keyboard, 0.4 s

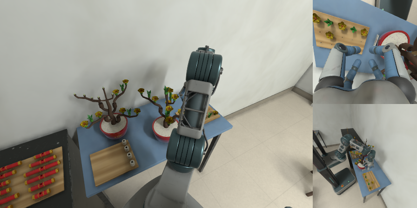R 196 603 651, -8 99 -8, -100 -8 3, 40, tips 0 -29 157, 29 0 157, 0 30 158, -29 0 157. Base. Head -45 44. Camera 791, 0 69 72, 100 0 0

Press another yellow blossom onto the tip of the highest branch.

> d17 f61 s23 k3 e10 l1 middle 0 0 -1
